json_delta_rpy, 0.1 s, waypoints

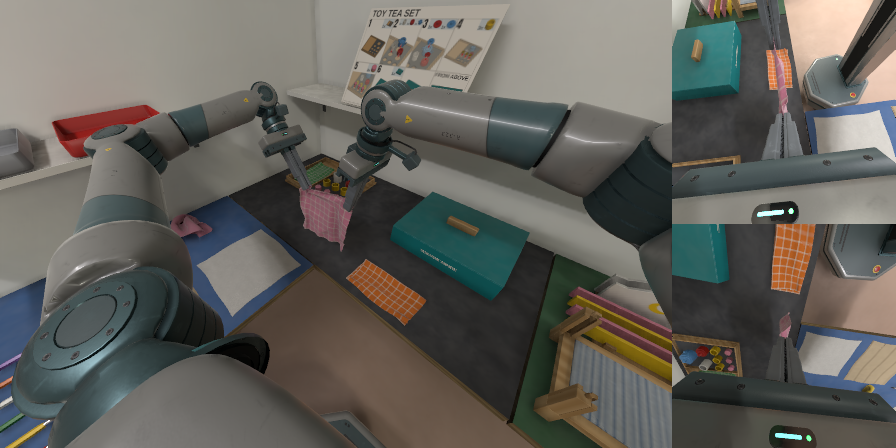R 511 315 1018, 2 27 -96, -100 8 0, 2. L 525 488 1004, -5 -59 -81, -100 8 0, 2. Base. Head 38 42. Camera 121 56 1376, 58 45 -67, 62 -79 0

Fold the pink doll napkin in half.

{"right": {"position": {"x": 0.5, "y": -0.7, "z": -0.1}, "rotation": {"roll": 0.2, "pitch": -0.1, "yaw": 0.1}, "grip": 0.00}, "left": {"position": {"x": 0.2, "y": 1.0, "z": 0.6}, "rotation": {"roll": 0.4, "pitch": 0.1, "yaw": 0.0}, "grip": 0.00}, "base": {"forward": 0.2, "left": 0.0, "turn_left": 0.0}, "head": {"pan": -0.9, "tilt": 0.1}}
